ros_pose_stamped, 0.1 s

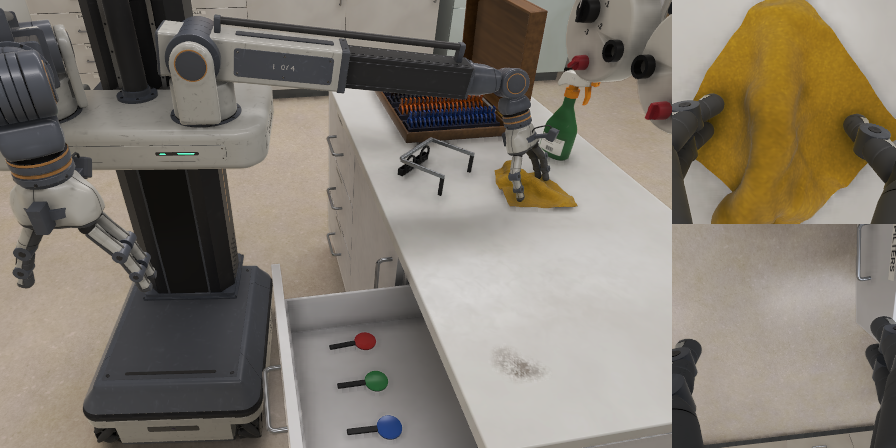R 590 113 429, 0 0 -100, 0 100 0, 126, tips 0 -75 146, 12 74 147, -12 74 147. L 87 909 235, 27 32 -91, 72 -70 -3, 97, tips 0 56 145, 12 -53 147, -12 -64 145. Camera 1063 402 859, -80 4 -60, 4 100 1
right_pose: {position: {x: 0.5900, y: 0.1132, z: 0.4294}, orientation: {x: 0.000, y: -1.000, z: 0.001, w: 0.001}}
right_gripper: {position: 0.1261}
right_thumb: {thumb_x: 0.0000, thumb_y: -0.0749, thumb_z: 0.1456}
right_index: {index_x: 0.0115, index_y: 0.0736, index_z: 0.1467}
right_middle: {middle_x: -0.0115, middle_y: 0.0736, middle_z: 0.1467}
left_pose: {position: {x: 0.0870, y: 0.9088, z: 0.2346}, orientation: {x: -0.901, y: -0.376, z: -0.191, w: 0.099}}
left_gripper: {position: 0.0972}
left_thumb: {thumb_x: 0.0000, thumb_y: 0.0558, thumb_z: 0.1450}
left_index: {index_x: 0.0115, index_y: -0.0533, index_z: 0.1468}
left_middle: {middle_x: -0.0115, middle_y: -0.0636, middle_z: 0.1454}

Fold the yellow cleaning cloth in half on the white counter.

right_pose: {position: {x: 0.5901, y: 0.1132, z: 0.4293}, orientation: {x: 0.000, y: -1.000, z: 0.001, w: 0.001}}
left_pose: {position: {x: 0.0869, y: 0.9085, z: 0.2300}, orientation: {x: -0.901, y: -0.376, z: -0.190, w: 0.099}}
left_gripper: {position: 0.1052}
left_thumb: {thumb_x: 0.0000, thumb_y: 0.0618, thumb_z: 0.1460}
left_index: {index_x: 0.0115, index_y: -0.0593, index_z: 0.1468}
left_middle: {middle_x: -0.0115, middle_y: -0.0661, middle_z: 0.1456}
